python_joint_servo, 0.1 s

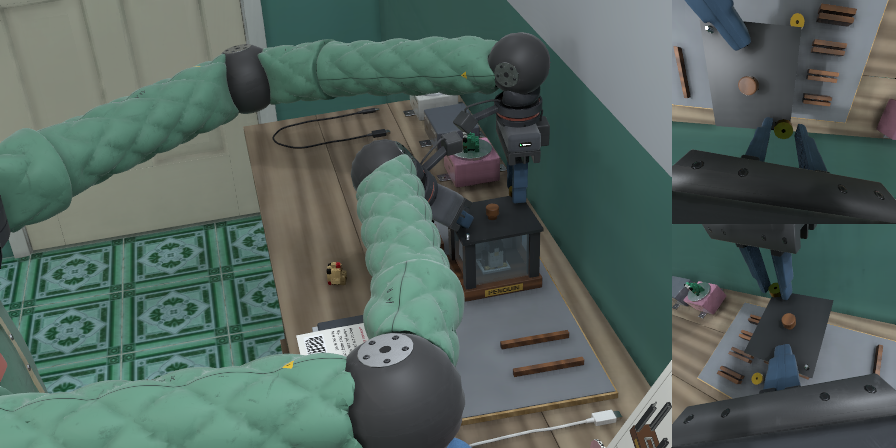R joints 100 16 -98 103 -124 59 67, 801 217 917, 60 38 -70, 54 -84 0, 0. L joints 89 41 -77 83 -93 102 -144, 901 277 920, -1 0 -100, 10 99 0, 33. Torso joints 491. Camera 518 -1003 1732, 6 84 -54, 99 -14 -9
right.servo_j([1.741, 0.282, -1.703, 1.801, -2.162, 1.038, 1.174])
right.gripper.move(0.000)
left.servo_j([1.548, 0.719, -1.348, 1.455, -1.618, 1.776, -2.514])
left.gripper.move(0.033)
torso.move(0.491)

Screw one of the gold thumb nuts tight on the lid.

right.servo_j([1.740, 0.282, -1.704, 1.799, -2.159, 1.038, 1.172])
left.servo_j([1.541, 0.719, -1.338, 1.457, -1.625, 1.778, -2.059])
